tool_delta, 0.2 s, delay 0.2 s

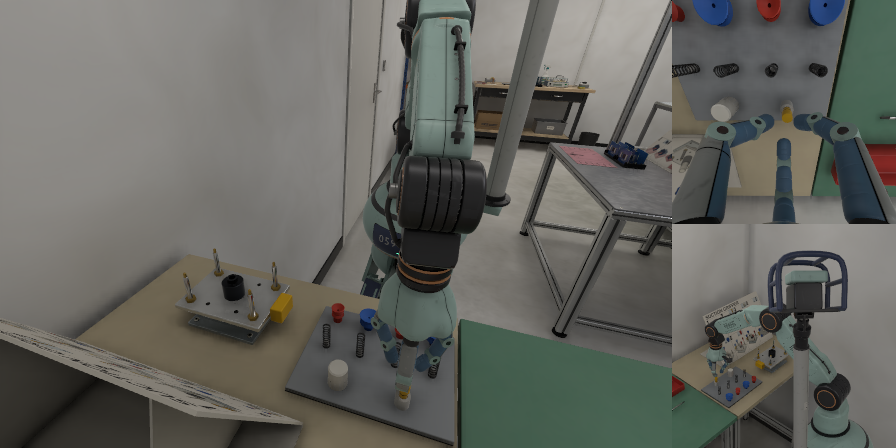R 103 377 295, 0 100 -1, 67 0 -74, 27, tips 0 -22 147, 18 11 146, -19 11 146. Base. Camera 469, 1 48 88, 100 -2 0

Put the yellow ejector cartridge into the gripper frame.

R501501505500500500501t500500500i500500500m500500500 B500500500
